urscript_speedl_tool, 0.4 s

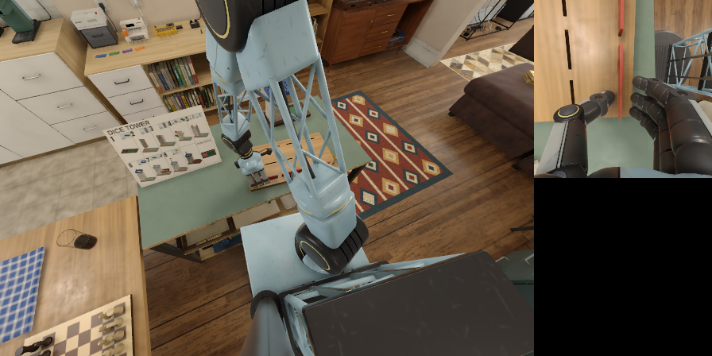R -35 771 440, 28 96 -7, 24 -14 -96, 25, tips 0 -25 176, 30 23 178, 0 23 178, -30 24 178. Camera 844, 0 87 49, 100 0 0

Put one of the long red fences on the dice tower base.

speedl(in_tool([-0.013, -0.007, 0.046, 0.00, 0.00, 0.00]), a=5)
rq_move(234)
set_thumb([0.000, 0.014, 0.000])
set_index([0.000, -0.012, 0.000])
set_middle([0.000, -0.012, 0.000])
set_ring([0.000, -0.012, 0.000])
